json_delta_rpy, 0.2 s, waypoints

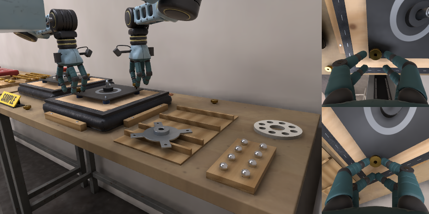R 441 -106 92, 0 0 -100, 50 87 0, 19, tips 19 -17 130, 19 18 131, -19 6 127, -19 -6 127. L 262 48 89, 0 0 -100, 0 -100 0, 36, tips 18 26 131, 19 -26 131, -19 -26 131, -19 26 131. Base. Camera -182 -669 255, 76 58 -30, 60 -80 -3

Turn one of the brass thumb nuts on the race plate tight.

{"right": {"position": {"x": -0.1, "y": -0.2, "z": -4.2}, "rotation": {"roll": 0.0, "pitch": 0.0, "yaw": 0.1}, "grip": 0.03, "thumb": {"thumb_x": 0.0, "thumb_y": 8.7, "thumb_z": -3.4}, "index": {"index_x": 0.0, "index_y": -16.2, "index_z": -6.3}, "middle": {"middle_x": 0.0, "middle_y": -3.2, "middle_z": -1.8}, "ring": {"ring_x": 0.0, "ring_y": 3.2, "ring_z": -1.8}}, "left": {"index": {"index_x": 0.0, "index_y": 0.3, "index_z": -0.1}, "middle": {"middle_x": 0.0, "middle_y": -0.3, "middle_z": 0.3}, "ring": {"ring_x": 0.0, "ring_y": -0.4, "ring_z": -0.6}}, "base": {"forward": 0.0, "left": -0.1, "turn_left": 0.0}}
